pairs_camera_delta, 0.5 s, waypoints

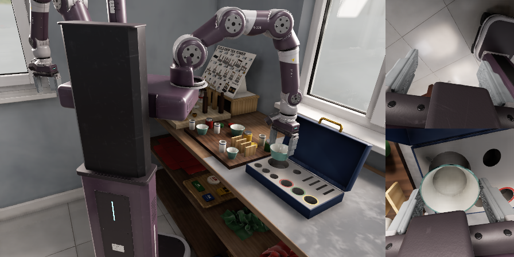R 367 78 1104, -3 91 42, 51 38 -77, 87. L -673 -178 1250, -3 91 42, 97 12 -19, 94. Base. Camera 645, 3 -91 -42

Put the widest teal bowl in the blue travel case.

R: position x=+4 y=+13 z=+2 rotation rx=+0.0 ry=+0.3 rz=-0.2 grip=-10 | L: position x=+0 y=+0 z=+0 | base forward=+0 left=+0 turn_left=+0.0
